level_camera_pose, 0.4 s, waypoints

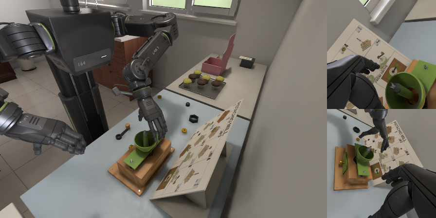R -242 319 240, 0 100 1, 97 0 25, 81, tips 13 -10 103, 18 89 104, 3 90 105, -11 90 102, -24 88 86. L -38 395 387, 0 100 1, -58 0 81, 81, tips 13 19 99, 17 -95 102, 3 -99 101, -10 -99 97, -24 -96 80. Base. Camera 591, 2 62 79, 100 -4 0
R440580310500600501597500525081t500500500i500500500m500500500r500500500l500500500 L490599347500600501442500581081t500500500i500500500m500500500r500500500l500500500 B500500500

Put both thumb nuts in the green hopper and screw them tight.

R440580310501600501597499524081 L491597347500600500442500581081i501497497l500501501
